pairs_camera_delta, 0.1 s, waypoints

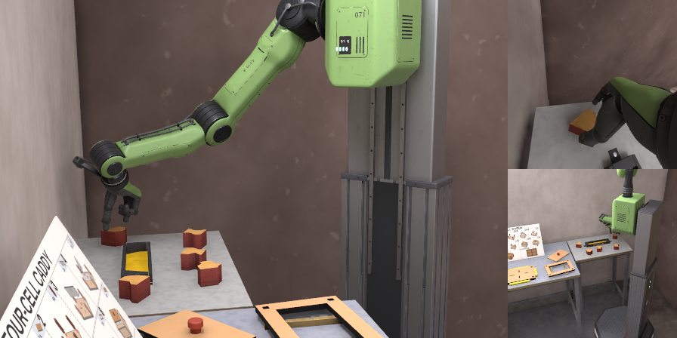R -349 133 1646, -22 93 30, 42 -18 89, 45, tips 15 6 124, 15 88 126, 6 43 75, -10 40 66. Base. Camera 474, -1 -98 -17

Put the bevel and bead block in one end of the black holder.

position x=+0 y=+17 z=+4 rotation rx=+0.5 ry=-0.6 rz=+0.3 thumb thumb_x=+0 thumb_y=+1 thumb_z=+0 index index_x=+0 index_y=-2 index_z=+0 middle middle_x=+0 middle_y=+0 middle_z=+0 ring ring_x=+0 ring_y=+0 ring_z=+0 | base forward=+0 left=+0 turn_left=+0.0
